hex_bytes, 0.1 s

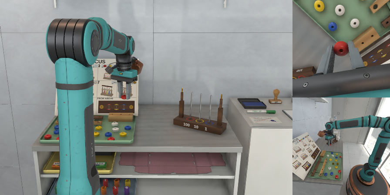R -98 442 1376, -1 100 0, -86 -1 51, 29. Camera 599, 0 31 95, 100 0 0

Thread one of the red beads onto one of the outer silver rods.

74B7177A9800800800FFF
